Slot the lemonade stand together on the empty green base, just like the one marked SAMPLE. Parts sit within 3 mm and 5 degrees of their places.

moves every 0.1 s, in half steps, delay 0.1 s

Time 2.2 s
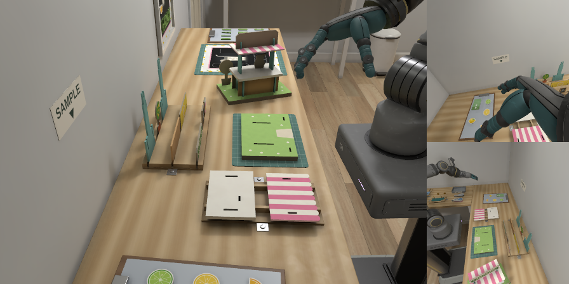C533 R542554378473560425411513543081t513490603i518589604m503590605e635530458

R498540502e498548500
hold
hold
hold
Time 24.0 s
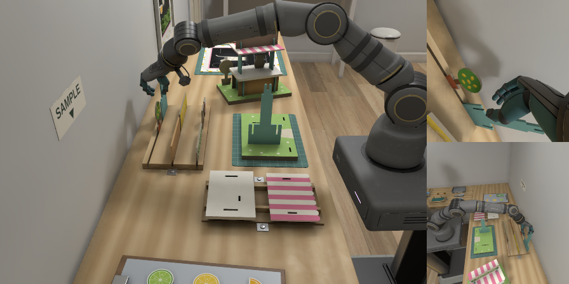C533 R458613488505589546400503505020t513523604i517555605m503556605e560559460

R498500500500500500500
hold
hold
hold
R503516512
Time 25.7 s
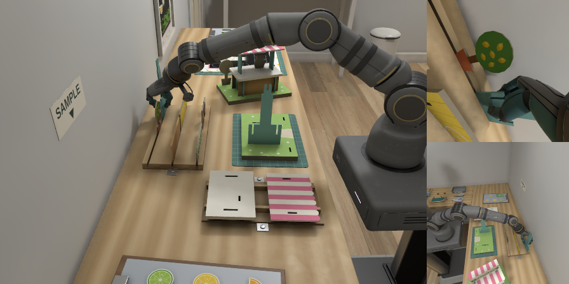C533 R459628497505588546400503505009t513529604i517550605m503552605e558564463

Rt500503500i500495500m500495500
Rt500505500i500494500m500494500
Rt499500500i500494500m500494500
Rt500503499i500498499m500499499
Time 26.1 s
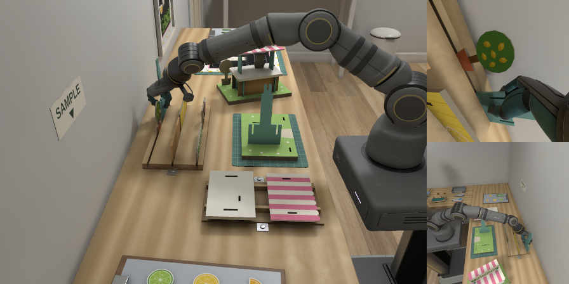C533 R459628497505588546400503505003t513531605i517546606m503546606e558564463

Rt501507497i500496497
Rt501513495i500495497m500499498
hold
Rm500497499
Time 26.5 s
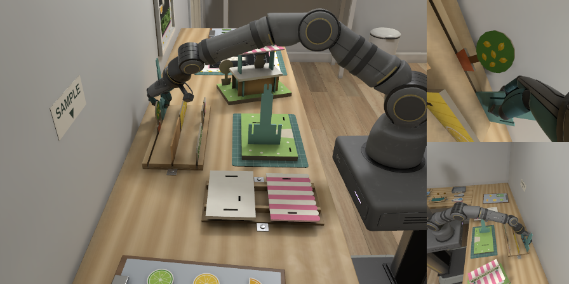C533 R459628497505588546400503505000t513532604i518544605m503545605e558564463

Rt501510497i499494498
R500500502
hold
R500502502
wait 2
R498498502
R498480502
R500458502
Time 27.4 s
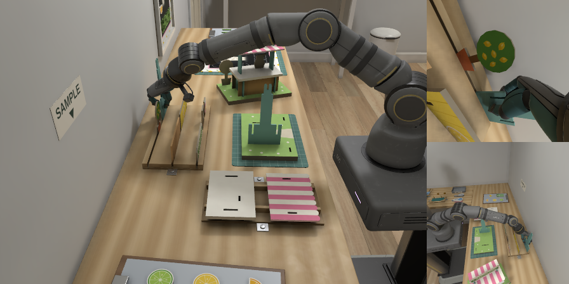C533 R459628497505588546400503505000t513532604i517544605m503545605e558564463

R500426500500500502500
R500406500
R500406500
R500420500
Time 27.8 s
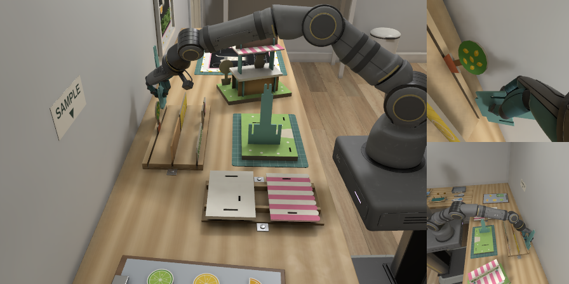C533 R459617497504588547400502505000t513533604i518545605m503545605e559561463

R500448500e507494507
hold
hold
hold
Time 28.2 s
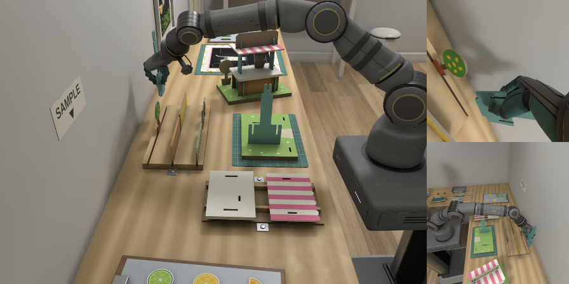C533 R459609497504588547400502505000t513533604i518545605m503545605e561560464

hold
hold
hold
hold
R502500500
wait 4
